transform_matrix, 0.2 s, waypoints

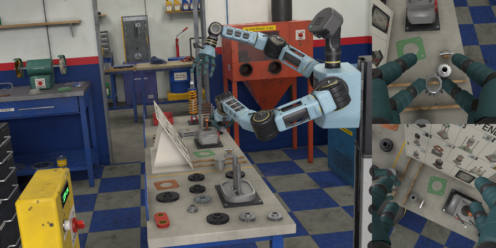R 641 -246 1220, 31 28 -91, 67 -74 0, 100, tips 19 -58 131, 19 58 131, -19 58 131, -19 -58 131. L 539 -132 990, 17 -75 -64, -98 -21 0, 41, tips 19 29 131, 19 -28 131, -19 -18 129, -19 17 129. Base. Camera 284 1966 1517, 19 -95 -24, -98 -18 -7
right matrix: 0.671 0.672 0.313 0.641 0.610 -0.740 0.283 -0.246 0.422 0.001 -0.907 1.220; gripper: 0.100; thumb: 0.019 -0.058 0.131; index: 0.019 0.058 0.131; middle: -0.019 0.058 0.131; ring: -0.019 -0.058 0.131
left matrix: 0.135 -0.977 0.165 0.539 -0.629 -0.213 -0.748 -0.132 0.766 -0.003 -0.643 0.990; gripper: 0.041; thumb: 0.019 0.029 0.131; index: 0.019 -0.028 0.131; middle: -0.019 -0.018 0.129; ring: -0.019 0.017 0.129
base: 0.000 0.000 0.000

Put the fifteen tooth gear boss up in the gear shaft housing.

right matrix: 0.671 0.672 0.313 0.641 0.610 -0.740 0.282 -0.246 0.421 0.002 -0.907 1.220
left matrix: 0.040 -0.998 0.049 0.479 -0.643 -0.063 -0.763 -0.145 0.765 -0.001 -0.644 1.018; index: 0.019 -0.029 0.130; middle: -0.019 -0.002 0.123; ring: -0.019 0.002 0.123
